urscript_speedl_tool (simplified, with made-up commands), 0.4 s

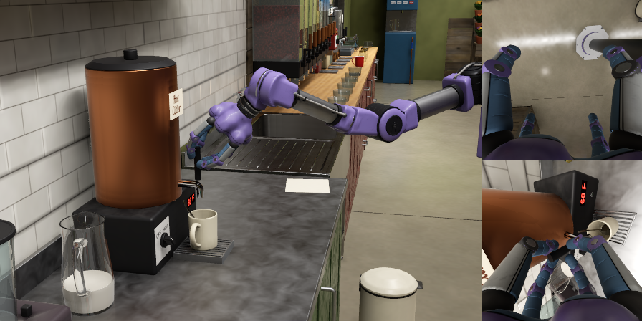R -117 423 1559, -68 71 18, 31 50 -81, 27, tips 0 -22 179, 26 0 179, 0 24 179, -22 0 179. L 742 262 1175, 0 100 0, -45 0 89, 195, tips 0 110 179, 110 0 179, 0 -110 179, -110 0 179. Camera 1603, 0 27 96, 100 2 0

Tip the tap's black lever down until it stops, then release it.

right: speedl(in_tool([0.000, 0.000, 0.000, 0.00, 0.00, 0.00]), a=5)
right: rq_move(231)
right: set_thumb([0.000, -0.003, 0.000])
right: set_index([-0.014, 0.000, 0.000])
right: set_middle([0.000, -0.014, 0.001])
right: set_ring([-0.001, 0.000, -0.001])
left: speedl(in_tool([0.000, 0.000, 0.000, 0.00, 0.00, 0.00]), a=5)
left: rq_move(0)
left: set_thumb([0.000, 0.000, 0.000])
left: set_index([0.000, 0.000, 0.000])
left: set_middle([0.000, 0.000, 0.000])
left: set_ring([0.000, 0.000, 0.000])
